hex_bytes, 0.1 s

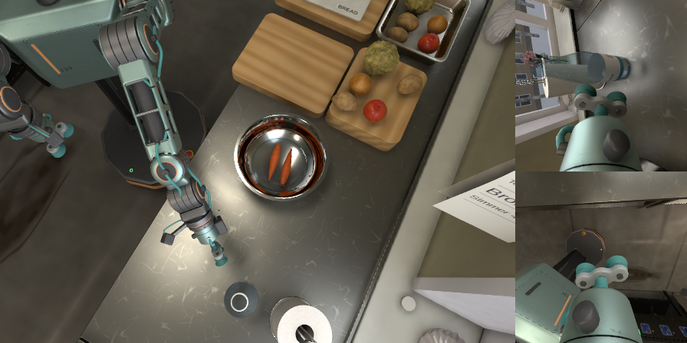R -428 716 291, 10 99 6, -26 8 -96, 40. L -87 888 50, 37 63 -69, -28 78 56, 40. Camera 1093, 1 96 29, 100 -1 0

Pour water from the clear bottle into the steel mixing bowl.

8008008008008008000007FE7BF7B07867FD805000
